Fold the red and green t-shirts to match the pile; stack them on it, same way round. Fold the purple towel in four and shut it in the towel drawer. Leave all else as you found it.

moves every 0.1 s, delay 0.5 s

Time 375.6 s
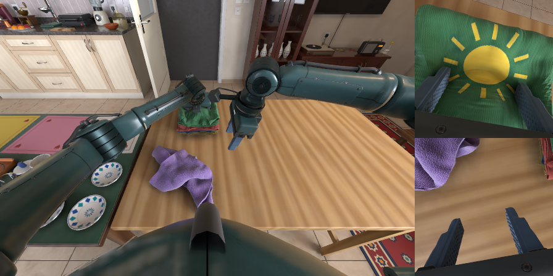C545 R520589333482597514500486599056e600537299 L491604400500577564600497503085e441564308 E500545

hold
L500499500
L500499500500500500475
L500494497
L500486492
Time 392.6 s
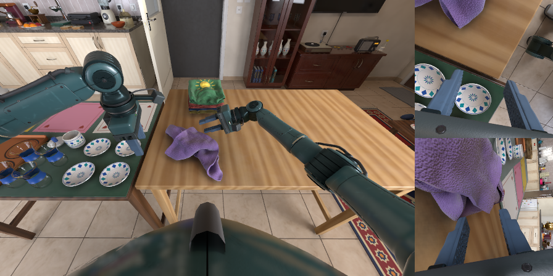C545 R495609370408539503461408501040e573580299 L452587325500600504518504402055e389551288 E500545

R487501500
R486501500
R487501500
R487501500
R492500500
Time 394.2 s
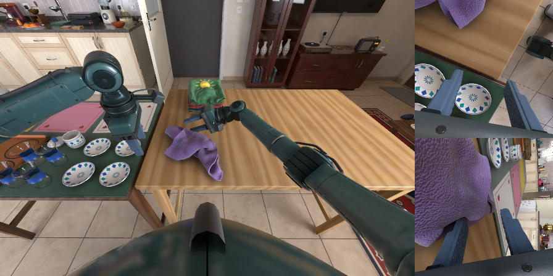C545 R481609371407538503462407500052e558582300 L452587325500600504518504402055e389551288 E500545

R512496499500501499486
R525493498499502498500
R532491497499502498500
R530491496499503498500
R527490495499506495500
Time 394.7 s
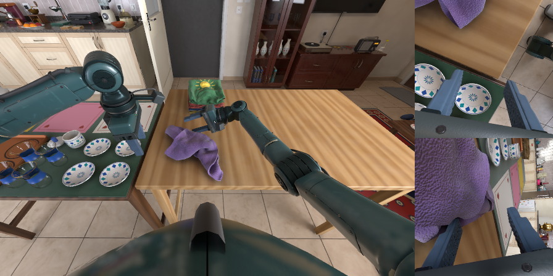C545 R482609372407538503462407501060e555583299 L452587325500600504518504402055e389551288 E500545

R524489493499509492500
R522488492499510491500
R522488491498511491500
R522488491498511492500
R521489491498511492500
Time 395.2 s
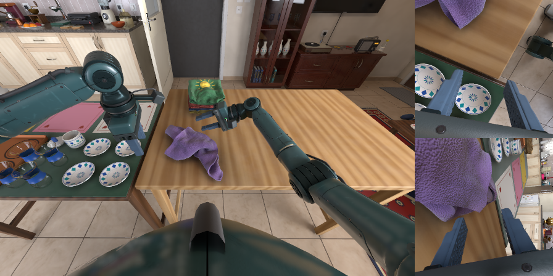C545 R496605370410543508457410505046e568588295 L452587325500600504518504402055e389551288 E500545

R514492490496511492500
R506495490495512493500
R502497490494512493500
R502497490494512493500
R503497490494512493500
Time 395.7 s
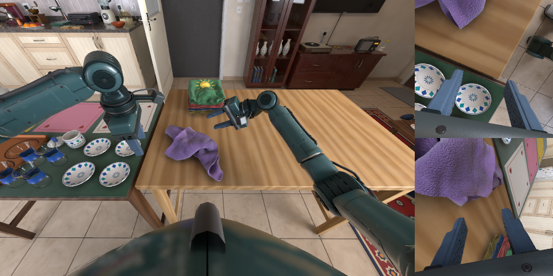C545 R507599366420556522446417515046e580590290 L452587325500600504518504402055e389551288 E500545

R503497490495512493500
R503497489495512493500
R503497489494512494500
R503496489494512494500
R502496489494512493500
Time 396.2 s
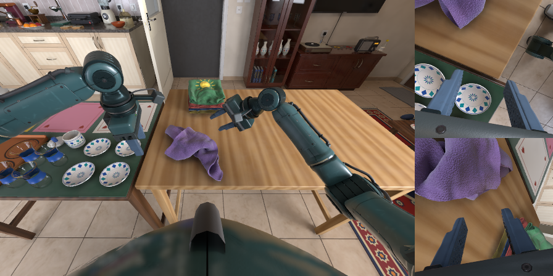C545 R510596360436570533441428537046e586589288 L452587325500600504518504402055e389551288 E500545

R503497489494512493500
R503497489494512493500
R503497488495512493500
R503496488495512493500
R503496488494512493500
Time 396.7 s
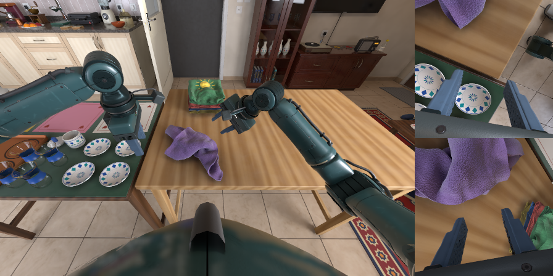C545 R512594355454580538443440557046e586587290 L452587325500600504518504402055e389551288 E500545

R503497488494512494500
R501500487493512495500e493492508
R499503487492512497500e498490508
R499505487492512498500e500489507
R499505486492512499500e500490506
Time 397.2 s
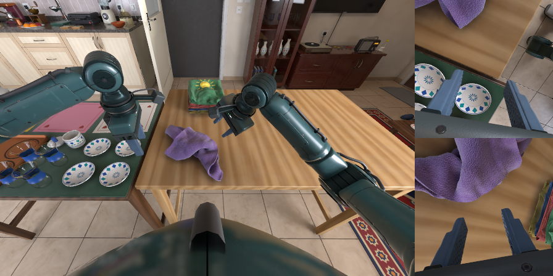C545 R514592348473589538451454574046e582584294 L452587325500600504518504402055e389551288 E500545

R498504486492511499500e499490506
R498505485492511498500e498491506
R497505486492512498500e498490506
R497505486492512498500e498490506
R498504486492512499500e498490506
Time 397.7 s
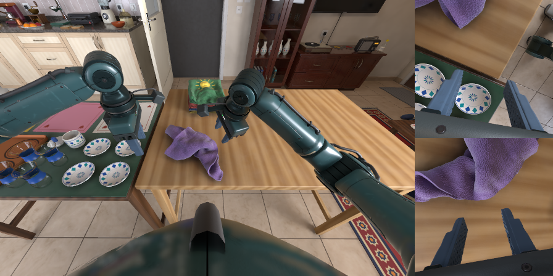C545 R513594341486594530467467588046e580580298 L452587325500600504518504402055e389551288 E500545

R498504485492512499500e498491505
R498504485492512499500e498491505
R497504485492512498500e498490505
R497505486492511498500e498490505
R497505486492511499500e499491504
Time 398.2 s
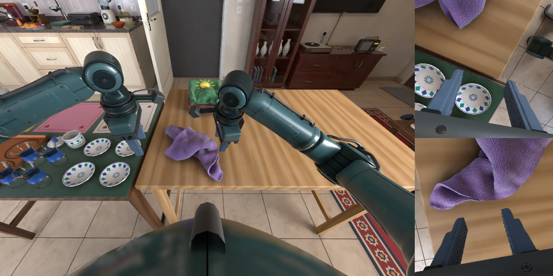C545 R512596334494598519487481597046e579574301 L452587325500600504518504402055e389551288 E500545

R497512485494508500500e503496501
R497519486496504500500e505498499
R497524485497502500500e506499498
R498522487498502500500e506498499
R499514492498502500500e505500499
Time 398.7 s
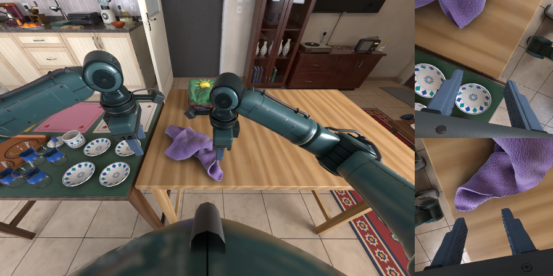C545 R511598326500600505508495600046e578569303 L452587325500600504518504402055e389551288 E500545

R499505497e501500500
R499500500500500500500
hold
R500500500
R503503499
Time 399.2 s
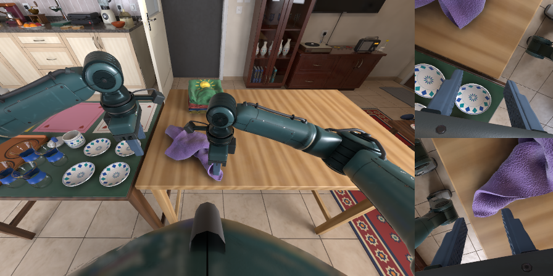C545 R509608319500600500513500599046e581569303 L452587325500600504518504402055e389551288 E500545

R505507498e508496499
R506509498500499500500e510494499
R506509499e509495499
R503511499
R500512500
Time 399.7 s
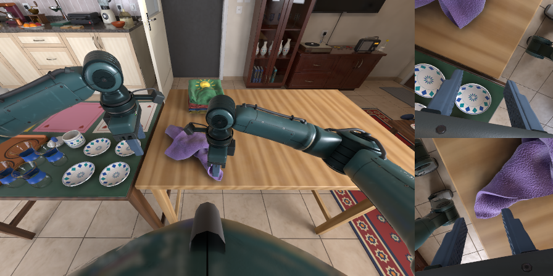C545 R510608319500600500513500599046e581569303 L452587325500600504518504402055e389551288 E500545

R498513500
R497513501
R496514502
R495514502
R497509501
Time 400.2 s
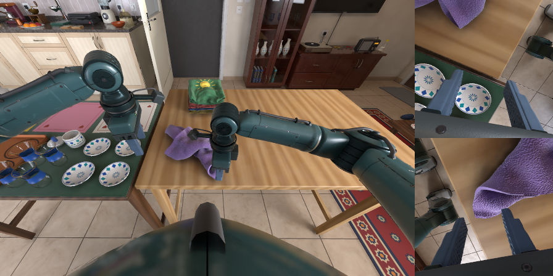C545 R511614319500600500513500599046e584568302 L452587325500600504518504402055e389551288 E500545

hold
hold
hold
R500501500
R500502500
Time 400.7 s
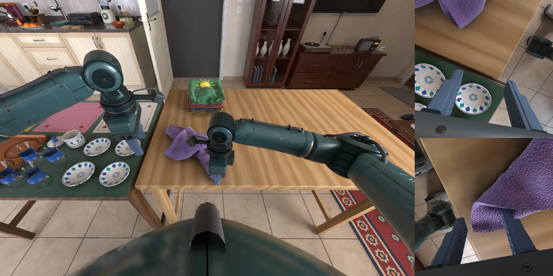C545 R510620319500600500513500599046e582571301 L452587325500600504518504402055e389551288 E500545

R500502500
R500502500
R500502500
R500502500
R500502500
R500503500
hold
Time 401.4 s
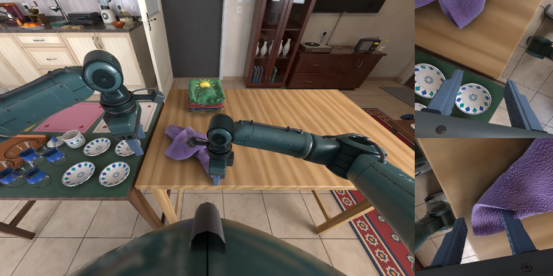C545 R510621319500600500513499599046e582571301 L452587325500600504518504402055e389551288 E500545

hold
hold
R500503500
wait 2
R500503499499500501460
R500503500499500501460
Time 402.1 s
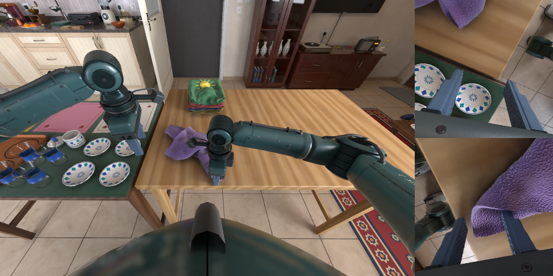C545 R510622320500600501513499599045e582571301 L452587325500600504518504402055e389551288 E500545

R500503500499500500460
R500502500499500499490
R500503500499500500490
R500503501499500500490
R500503502499500500490
R500503500499500500493
R500503500499500500494
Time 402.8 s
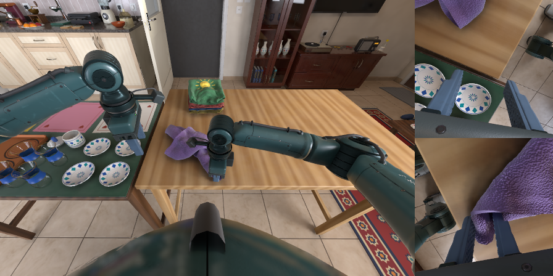C545 R510622320500600501513499599021e582571301 L452587325500600504518504402055e389551288 E500545

R500503501499500500494
hold
hold
hold
hold
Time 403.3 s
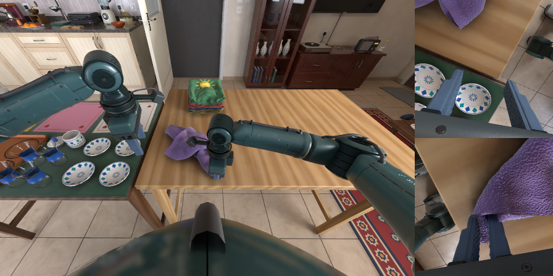C545 R510622321500600501513499599008e582571301 L452587325500600504518504402055e389551288 E500545

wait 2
R500494501
R501488502
R501483503500499500490
R501480503501499499500
R501478504502499499500
R500478505502498500500
R501479505
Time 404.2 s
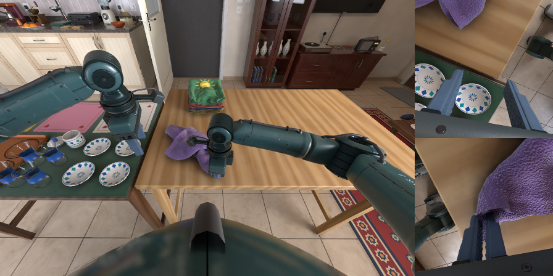C545 R510620321500600500513500599005e582570302 L452587325500600504518504402055e389551288 E500545

R501478505502498500500
R502475506502498500500e501482505
R502472507503498500500e504473506
R503470508503498500500e502471506
R503469508503498499500e501471505
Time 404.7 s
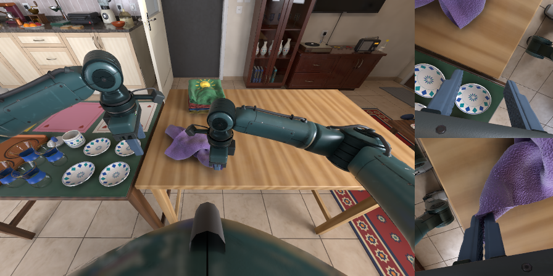C545 R510610323500600502511498599004e582566303 L452587325500600504518504402055e389551288 E500545

R503470508502498499500e503471503
R503470508503498500500e502474502
R503470508503498500500e502476501
R503470509503498500500e502472500 Le500501500
R503469509503498500500e502472499
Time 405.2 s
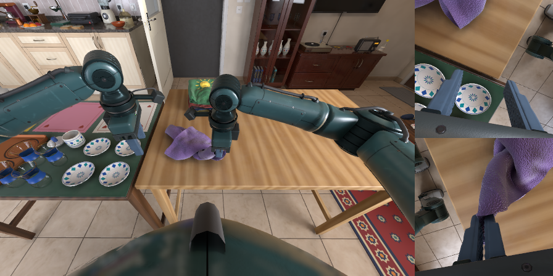C545 R511595327500600507507493600004e583552307 L452587325500600504518504402055e389551288 E500545

R503470508503498500500e500478499
R504470506503498500500e500478498
R504471505503499500500e503475496
R505472504503500500500e503475495
R505472504503499500500e503475494
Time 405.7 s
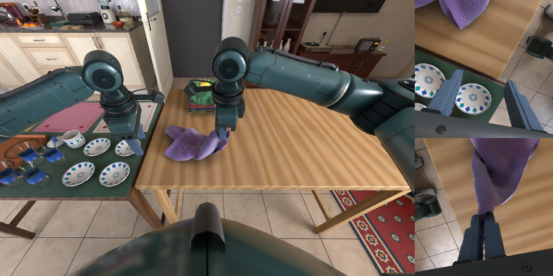C545 R512580331500599511504489599004e584541307 L452587325500600504518504402055e389551288 E500545

R505471504503499499500e502473493
R505471504503499500500e501478494
R505472504503499500500e500483495
R505472505503499500500e501481493
R505471505503500499500e500476491
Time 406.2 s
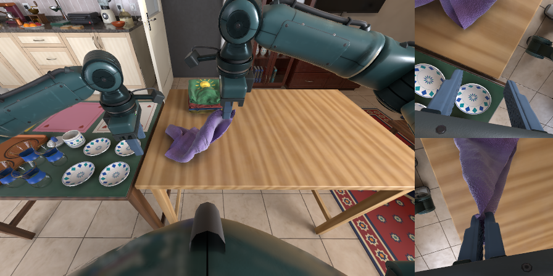C545 R515565334500599516502484599004e585528305 L452587325500600504518504402055e389551288 E500545

R505471504503500500500e500479492
R505471504503499500500e500483493
R506472504503499500500e500482491
R505471504503499500500e499479489
R504473504503499500500e498482491
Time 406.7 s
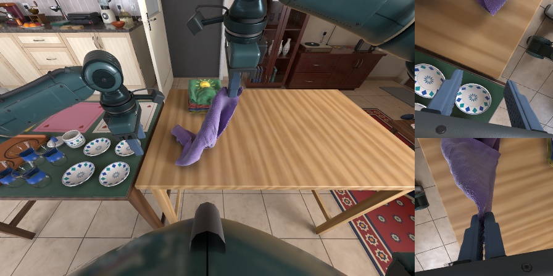C545 R517548336500598522500478598004e586514301 L452587325500600504518504402055e389551288 E500545

R503483503
R501494501
hold
hold
hold
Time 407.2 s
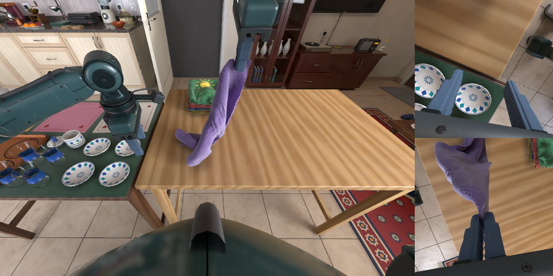C545 R520532339500596527499473596004e586504296 L452587325500600504518504402055e389551288 E500545

hold
R500501500
hold
hold
hold
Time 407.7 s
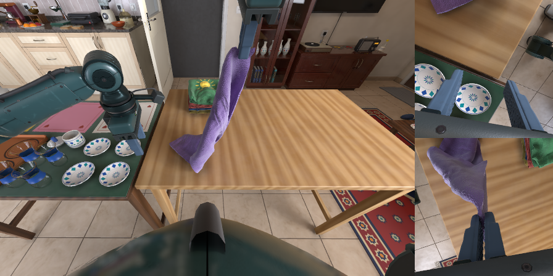C545 R521530339500596527499473596004e585504296 L452587325500600504518504402055e389551288 E500545

hold
R500499500 L500499500
R500495500e499494500 L500495500e500495500
R500488500e499488500 L500489500e500488500
R500482500e500482500 L500482500e500482500
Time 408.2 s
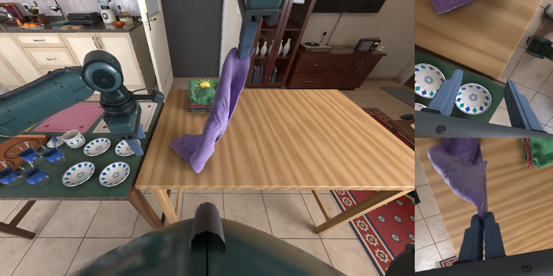C545 R521530339500596527499473596004e585504296 L452587325500600504518504402055e389551288 E500545

R500477500e499478500 L500477500e500478500
R500472500e498475499 L500473500e501476501
R500475499e498477499 L500475500e500477501
R500480500e499480500 L500479500e500480500
R500482500e500481501 L500482500e500482500
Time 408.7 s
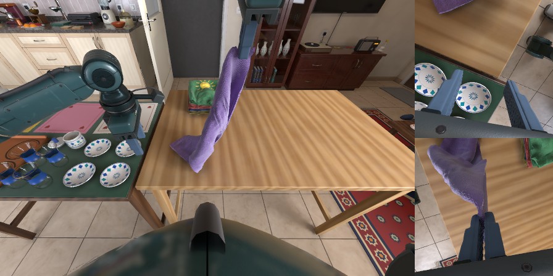C545 R521530339500596527499473596004e585502296 L452587325500600504518504402055e389550288 E500545

R500479500e500479500 L500480500e500480500
R500480500e500479500 L500481499e500480500
R500480500e500480500 L500480499e500480500
R500480500e500480500 L500480500e500480500
R500480500e500480500 L500480500e500480500
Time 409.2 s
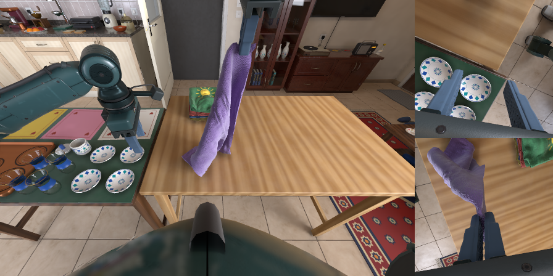C545 R521528339500596527499473596004e585502296 L452585325500600504518504402055e389549288 E500545

R500480500e500480500 L500481500e500480500
R500480500e500480500 L500481500e500480500
R500480500e500480500 L500480500e500480500
R500482500e500481500 L500481500e500481500
R500485500e501483501 L500485500e500483499
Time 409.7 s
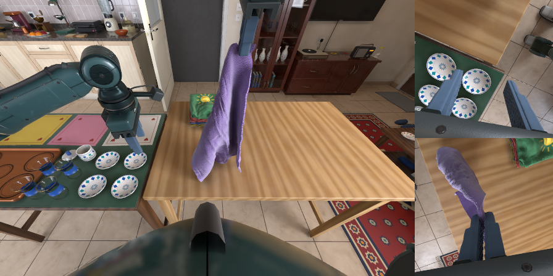C545 R521528339500596527499473596004e585502296 L452585325500600504518504402055e389549288 E500545

R500491500e502488501 L500492500e499488499
hold
hold
hold
hold
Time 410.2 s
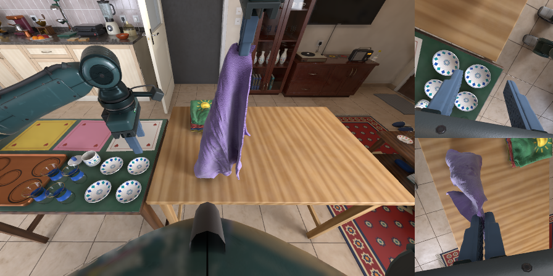C545 R521528339500596527499473596004e585502296 L452585325500600504518504402055e389550288 E500545

hold
hold
hold
hold
hold
